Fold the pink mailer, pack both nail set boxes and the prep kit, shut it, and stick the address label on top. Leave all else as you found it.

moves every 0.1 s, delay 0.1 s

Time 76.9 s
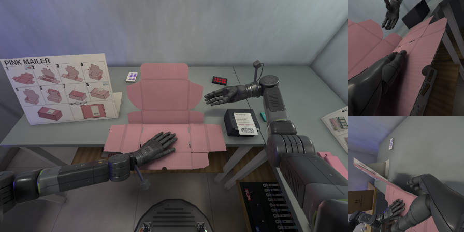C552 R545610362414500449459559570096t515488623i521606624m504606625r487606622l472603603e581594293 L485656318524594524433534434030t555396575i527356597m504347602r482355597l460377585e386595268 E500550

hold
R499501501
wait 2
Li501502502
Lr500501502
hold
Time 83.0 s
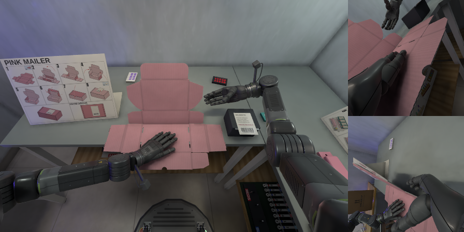C552 R545610362414500449459559570096t515488623i521606624m504606625r487606622l472603603e581594293 L485656318524594524433534434030t555396575i527356597m504346602r482355597l460377585e386595268 E500550

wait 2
Lm500516514r500499499
hold
Lr500501500
Lm501516515r500500499
Lr500501500
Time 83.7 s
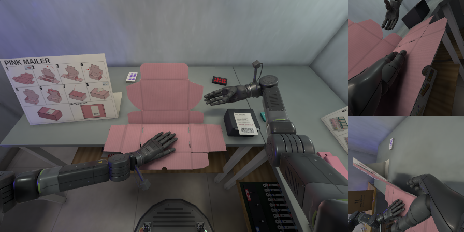C552 R545610362414500449459559570096t515488623i521606624m504606625r487606622l472603603e581594293 L485656318524594524433534434030t555396575i527357597m504347602r482355597l460377585e386595268 E500550

Lr500501501
Lr500501501
hold
Lr500501501
Lr500500501
Lr500501502
Li500502502r500500501
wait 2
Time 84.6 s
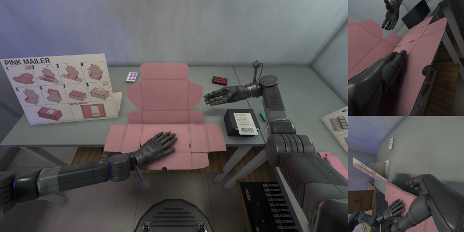C552 R545610362414500449459559570096t515488623i521606624m504606625r487606622l472603603e581594293 L485656318524594524433534434030t555396575i527357597m504347602r482355597l460377585e386595268 E500550

Li500502503
Lr500504503
hold
Li500502502m501515515r500502501
Li500501501r500500499
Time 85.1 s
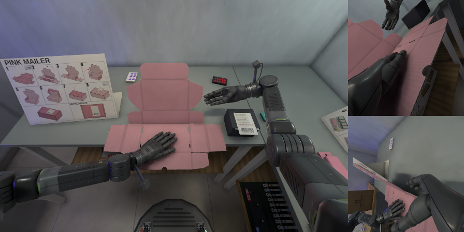C552 R545610362414500449459559570096t515488623i521606624m504606625r487606622l472603603e581594293 L485656318524594524433534434029t555396575i527357598m504347602r482356598l460377585e386595268 E500550

Lm501515514r500499499
Lm501517515
hold
Lm501515514
hold
hold
Lm501514513
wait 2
Lm501515514
Lr500501501
Lr500500501
Lr500501502
Lr500500501
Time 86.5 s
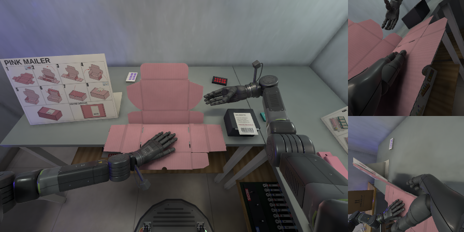C552 R545610362414500449459559570096t515488623i521606624m504606625r487606622l472603603e581594293 L485656318524594524433534434030t555396575i527356597m504346602r482355597l460377585e386595268 E500550

Lr501500500
Lr500501500
Lr500503503
Lm501515513r500504504
Lr500499498
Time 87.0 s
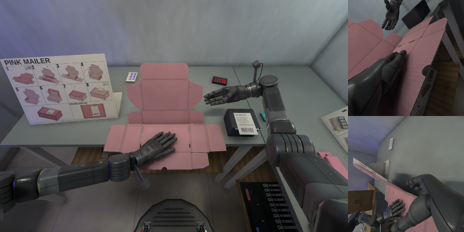C552 R545610362414500449459559570096t515488623i521606624m504606625r487606622l472603603e581594293 L485656318524594524433534434030t555396575i527357597m504347602r483356599l460377585e386595268 E500550

Lr500499497
Lm501514512
Lm501515513r500499497
Li500501501r500499497
Lm501516514r500499497
Lr500499496
Li500501501r499498495
hold
Li500501501r500500501
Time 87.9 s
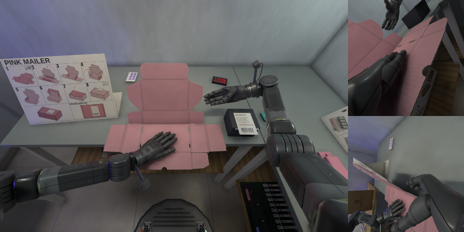C552 R545610362414500449459559570096t515488623i521606624m504606625r487606622l472603603e581594293 L485656318524594524433534434029t555396575i527357597m504347602r482355596l460377585e386595268 E500550

Lr501502504
hold
Lm501516515r500501501
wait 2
Lm501515514r500501502
Lr500500501
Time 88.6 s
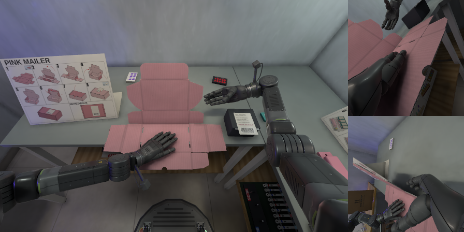C552 R545610362414500449459559570096t515488623i521606624m504606625r487606622l472603603e581594293 L485656318524594524433534434030t555396575i527357597m504347602r482355597l460377585e386595268 E500550

hold
hold
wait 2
Lm501515515r500501500
hold
Lr500500499
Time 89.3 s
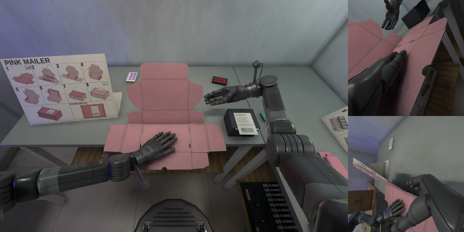C552 R545610362414500449459559570096t515488623i521606624m504606625r487606622l472603603e581594293 L485656318524594524433534434030t555396575i527356596m504346602r482355597l460377585e386595268 E500550

Lm501514514r500501501
Lr500500501
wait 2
Li500502502m500515514
Lr500500499
hold
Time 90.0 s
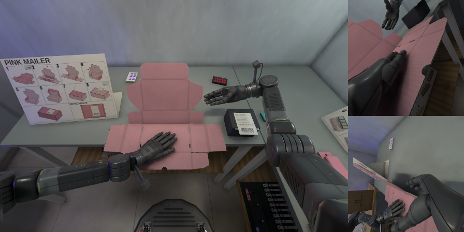C552 R545610362414500449459559570096t515488623i521606624m504606625r487606622l472603603e581594293 L485656318524594524433534434030t555396575i527356596m504346602r482355597l460377585e386595268 E500550

Li500502502m501514513r500501500
hold
Li500502503m501515513r500500501
R487501499 Lm501515514
R468504497499500499500
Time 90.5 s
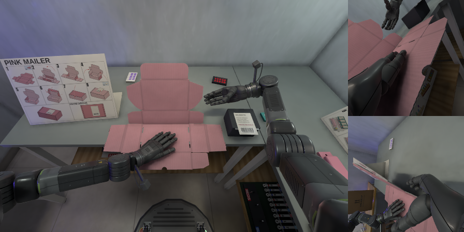C552 R544610363414500449459559570096t515488623i521606624m504606625r487606622l472603603e581594293 L485656318524594524433534434030t555396575i527356597m504347602r482355597l460377585e386595268 E500550

R458506492502498500500 Lm501515514
R458507487506495501500 Li500502502
R468509479514489500500 Li500501502
R479511472522482499500
R490512471526478496500
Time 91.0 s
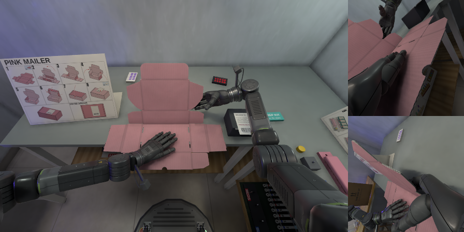C552 R526615355421509440451549572096t515488623i521606624m504607625r487606622l472603603e573603289 L485656318524594524433534434030t555396575i527356597m504346602r482354597l460377585e386595268 E500550

R497512473526476494500 Li500503503
R501514477527476493500 Li500504504r500500499
R503516481528477493500m501499500 Li500503503r500501500
R503517483528477492500 Li500501501
R502516485528479489500 Li500502501r500500501
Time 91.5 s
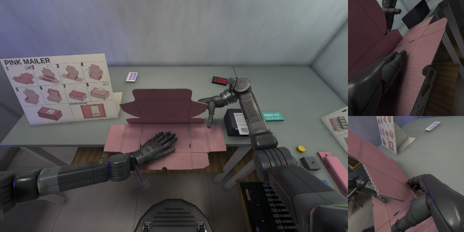C552 R526624342455552428425521563096t515488623i521607624m504607625r487606622l472603603e574604287 L485656318524594524433534434030t555396575i527357597m504347602r482355597l460377585e386595268 E500550

R501514486528481487500i500498500
R500512486528483485500m499499500
R499508489520488489500 Li500503503
R500504494508495495500i500499501 Lr500499499
Ri500498501 Li500502503
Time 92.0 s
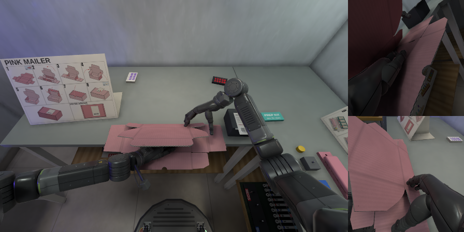C552 R527631337488587452413514547096t515488623i521607623m504608624r487606622l472603603e579607282 L485656319524594524433534434030t555396575i527357597m504347602r482354597l460377585e386595268 E500550

Rm499496502 Lm500516514r500500499
Li500503503r500502501
Rm499496502 Li500502502
Li500502502
Ri501500500m499496501 Li500503503m501516514
R501504497498499498500 Li500503504
Ri501501500 Lm501516515
Li500502503
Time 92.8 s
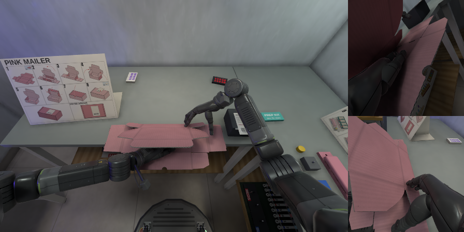C552 R527631337487587453413513547096t515488623i520604625m504607625r487606622l472603603e579607281 L485656318524594524433534434029t555396575i527357597m504347602r482355597l460377585e386595268 E500550

Rm500495501 Li500501502
Lm501515514
Ri502500500 Li500501501
Li500504505
Rm499494502 Li500501501
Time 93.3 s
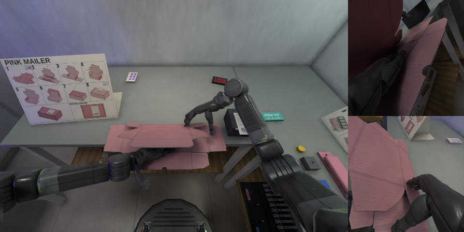C552 R527631337488587453413513547096t515488623i521606624m504608625r487606622l472603603e579607281 L485656318524594524433534434030t555396575i527357597m504347602r482355597l460377585e386595268 E500550

Ri501500500
Rm499493502 Li500501500
Li500502502
Li500501500
Rm499493501 Li500501501
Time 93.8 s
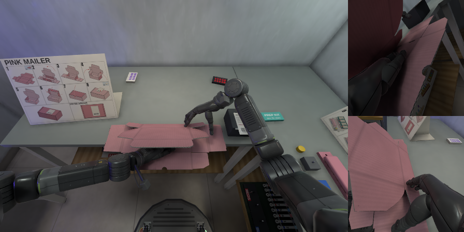C552 R527631337488587453413513547096t515488623i521605624m504608625r487606622l472603603e579607281 L485656318524594524433534434030t555396575i527357596m504347602r482355597l460377585e386595268 E500550

hold
Rm499492501 Li500502502r500499500
R501504498497500499500 Li500501502m500515514
R501500502488505503500 Li500501502r500500501
R502495508476511510500 Lr500501501
R501490512470517513500
R500485514468520513500 Li500502502
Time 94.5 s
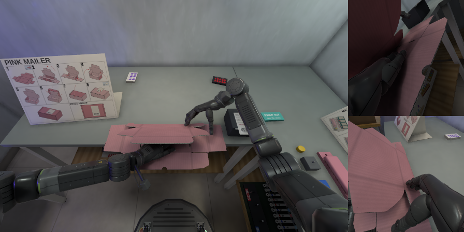C552 R527630338477577441416514552096t515488623i522604625m503604626r487606622l472603603e577606284 L485656318524594524433534434030t555396575i527356597m504347602r482354597l460377585e386595268 E500550

R498482516469522511500i499502499m501498500
R497481518470523508500m501500500 Li500502501
R498482521471524507500m501502500 Li500501501
R500484525472525508500i500503499m501503500
R505485528473524506500m500504499
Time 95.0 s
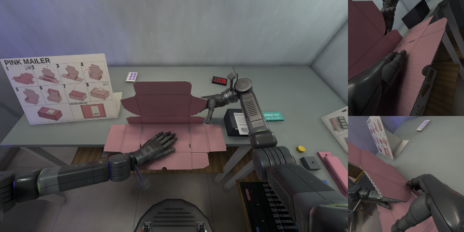C552 R524619347437530428437534570096t515488623i521603625m504601626r487606622l472603603e573604288 L485656318524594524433534434030t555396575i527357597m504347602r482355597l460377585e386595268 E500550

R510485529476520503500m500504499
R521487522484514501500
R534492512492507500500 Lm501515514
R542494507497503500500
R543494505498501501500 Li500502501
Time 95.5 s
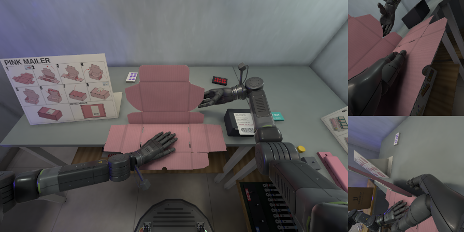C552 R533611360416502446457556571096t515488623i521605624m504606625r487606622l472603603e576600291 L485656318524594524433534434030t555396575i527356597m504347602r482355597l460377585e386595268 E500550

R530496503
R513498501
Li500501501
Li500500501
hold
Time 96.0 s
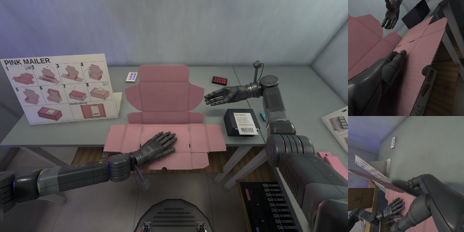C552 R545610361415500447457557570096t515488623i521605624m504606625r487606622l472603603e581594293 L485656318524594524433534434030t555396575i527357596m504347602r482355597l460377585e386595268 E500550

hold
Li499502502r500501501
hold
hold
Li500502503
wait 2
Li500502502
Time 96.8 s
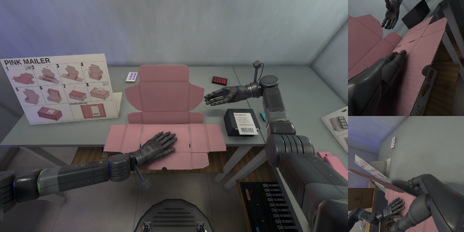C552 R545610361415501447457557570096t515488623i521605624m504606625r487606622l472603603e581594293 L485656318524594524433534434030t555396575i527357597m504347602r482355597l460377585e386595268 E500550

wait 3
Li500501502
Lr500501501
hold
Li500501501
Li500502501
Li500501501
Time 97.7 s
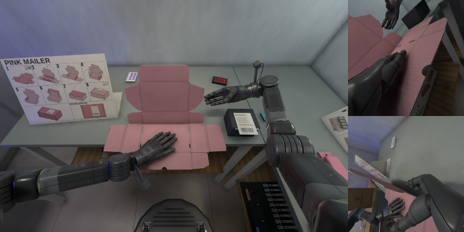C552 R545610361415501447457557570096t515488623i521605624m504606625r487606622l472603603e581595293 L485656318524594524433534434030t555396575i527356597m504347602r482355597l460377585e386595268 E500550

Li500502501m501515514
Li500501500
Li500500499
Li500500499m501515513
Li500500499r500499500
Li500500498m501514513
Li501499497
Li501499496
Li501498495m501514513r500501500
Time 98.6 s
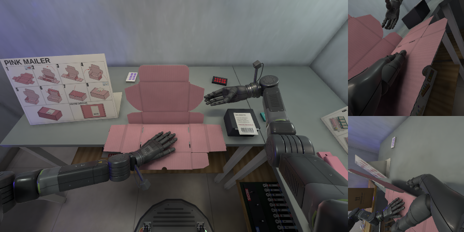C552 R545610361415501447457557570096t515488623i521605624m504606625r487606622l472603603e581594293 L485656318524594524433534434029t555396575i527357598m504347602r482354597l460377585e386595268 E500550

Li501498495r500503503
Li500500499r500501500
Li499502503r500500499
Li499503506r500499498
Li499502504
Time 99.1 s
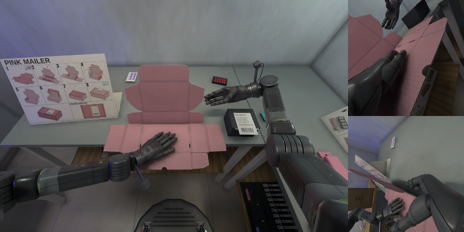C552 R545610361415501447457557570096t515488623i521605624m504606625r487606622l472603603e581594293 L485656318524594524433534434030t555396575i527356594m504347602r482356598l460377585e386595268 E500550

Li500500501
Lr500500498
Lr500500497
hold
Lr500502499
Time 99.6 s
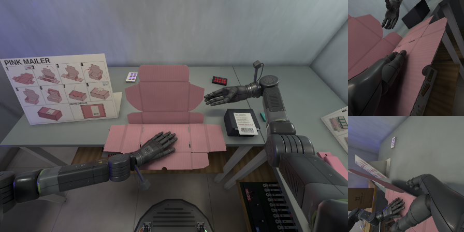C552 R545610361415501447457557570096t515488623i521605624m504606625r487606622l472603603e581594293 L485656318524594524433534434030t555396575i527356596m504347602r482355597l460377585e386595268 E500550

Lr500500499
Lr500499500
Li500501501r500498500
Lr500500501
Lr500501502
hold
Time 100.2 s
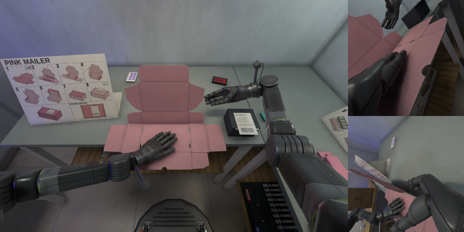C552 R545610361415501447457557570096t515488623i521605624m504606625r487606622l472603603e581594293 L485656318524594524433534434030t555396575i527356596m504346601r482355596l460377585e386595268 E500550

Li500502501m501515514
hold
Li500502502
Li500500501
hold
Li500502503r500501501
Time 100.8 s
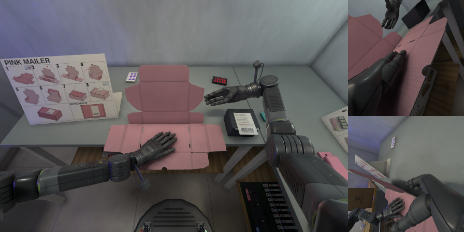C552 R545610361415501447457557570096t515488623i521605624m504606625r487606622l472603603e581594293 L485656318524594524433534434030t555396575i527356596m504346602r482355597l460377585e386595268 E500550

Li500502502
hold
Lm501515514r500501502
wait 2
Li500502502r500501501
hold
Li500502503
Lm501515515
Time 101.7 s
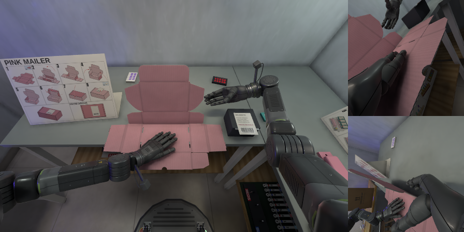C552 R545610361415501447457557570096t515488623i521605624m504606625r487606622l472603603e581594293 L485656318524594524433534434030t555396575i527357597m504347602r482355597l460377585e386595268 E500550

hold
Li500502502
Li500501501
Lm500516515
hold
Li500502502
hold
Lm501516514
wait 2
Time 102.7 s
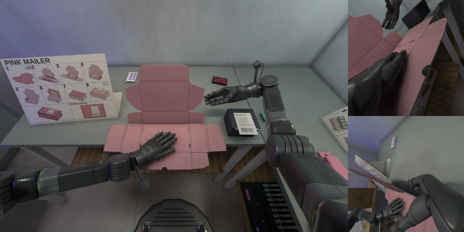C552 R545610361415501447457557570096t515488623i521605624m504606625r487606622l472603603e581594293 L485656318524594524433534434029t555396575i527357597m504347602r482355598l460377585e386595268 E500550

Lm501515513r500501500
R505502501502501497500t500511501i500494501m500494500r500495500l500495503 Li500501501
R514507503504502492500t500516501i500489501m500488500r500489500l500491505
R515510503508500487500t500515501i500489500m500488500r500489500l500490505 Lr500502502
R507510501514496483500t500513500i500493499m500488500r500489500l500490504
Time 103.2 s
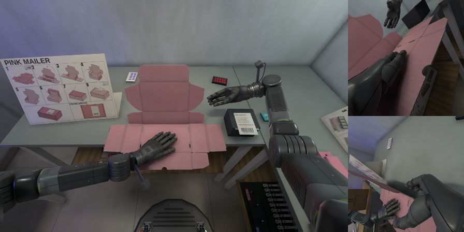C552 R549612362415510449462557573081t515500624i521595627m504597625r487598622l472596606e583594293 L485656318524594524433534434030t555396575i527357597m504347602r482356597l460377585e386595268 E500550

R500510498517493480500t500514500i500492499m500488500r500489500l500490502
R496511496518492479500t500514500i500488500m500488500r500489500l500488501
R496511497518492480500t500512500i500488500m500488500r500489500l500491500e509507490
R496511497518492480500t500503500i500488500m500488500r500488500
R496511496518491480500t500501500i500495500m500495500r500490500
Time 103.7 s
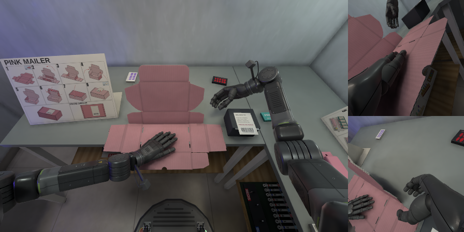C552 R549620361434555449471544585045t515519624i521580625m504579625r487581622l473579610e586596289 L485656318524594524433534434030t555396575i527357597m504347602r482356597l460377585e386595268 E500550

R496511495518492480500t500501500i500495500m500495500r500494500l500498499 Lm501515514
R496511496518492480500t500499500i500499500m499500500l500497500 Lr501501502
R496512495518492480500t501507499i500495499m500497499l500497500
R493513495517492481500t500501500i500498500m500499500
R487513495516493483500t501506499i500496500m500498500 Lr500500501
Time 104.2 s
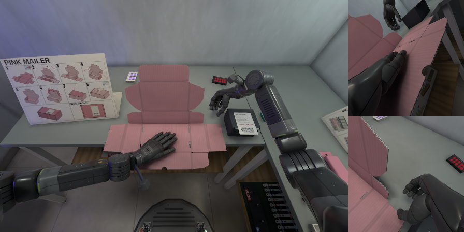C552 R549628359470589466471526592036t515522624i521572625m504573625r487573622l473576609e590600283 L485656318524594524433534434030t555396575i527357597m504347602r483355598l460377585e386595268 E500550

R482512496512495487500t501514497i500492499m500496499 Lm501515514
R477510496506497493500t500499500i500501500m500500501 Li500501502
R473507497m500501500 Lr499500500
R472507498t499491502m500502501 Lr500501501
R481504492500500501500 Li501500500
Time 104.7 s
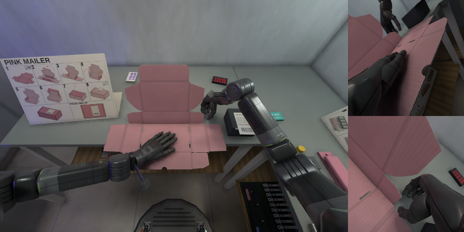C552 R538634358486596477468518593033t515524624i521572625m504572625r487573622l473575609e588604280 L485656318524594524433534434030t555396575i527356597m504347602r482354597l460377585e386595268 E500550

R496498482501500502500 Li500501501r500501500
R503493474502501505500 Lm500515515r500500499
R502492471503501509500 Li500500501r500501500
R496493472504502510500 Lr500501501
R489495475504505510500i500498500
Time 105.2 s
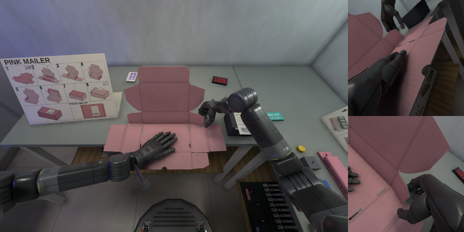C552 R534632347477596481468511594037t515521624i521574626m504572626r487573622l473575609e590609271 L485656318524594524433534434031t555396575i527356596m504346602r483355597l460377585e386595268 E500550

R482497478503510508500 Li500502502r500501502
R476499481502516505500i501497500 Li500501501
R473500486501522502500 Li500501501
R472501491501525501500i501497500 Li500500499m501516514
R470503496502526500500
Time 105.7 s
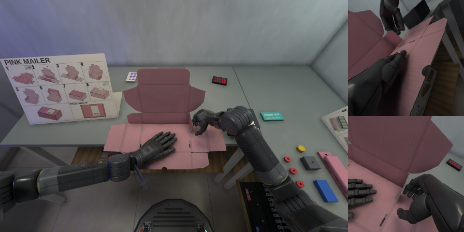C552 R522631337465593496495503600036t515521624i521572626m504572626r487573622l473575609e586617259 L485656318524594524433534434029t555396575i527357598m504347603r482355598l460377585e385595268 E500550

R470506500505526498500 Lm501515513
R471508504507523495500e465508501 Lm501514512r499500500
R472511508509518492500e479499514 Li500500498
R476513514510515490500e480497518 Li501500498
R479515517509514490500i500501500e473499514 Li501500498
